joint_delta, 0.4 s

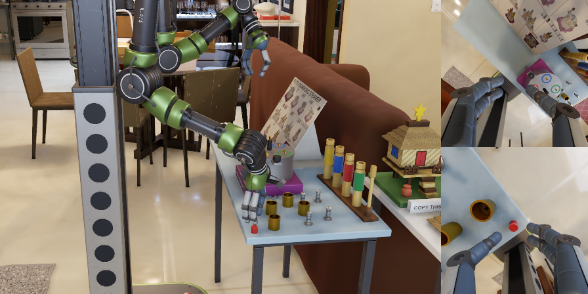R joints 22 -16 87 40 -70 84, 336 -261 817, -3 -4 -100, -51 -86 5, 41, tips 0 -30 145, 12 28 146, -12 28 147. L joints 21 -7 130 37 -103 128, 410 278 1121, 0 0 -100, 69 -72 0, 36, tips 0 27 145, 12 -26 147, -12 -26 147. Torso joints 821. Base. Camera 103 -1559 1501, 9 94 -34, 100 -9 1

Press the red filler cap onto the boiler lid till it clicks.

R499517444510531474489t500506500i500494500m500493500 L500500500500500500501t500500500i500500500m500499499 B500500500
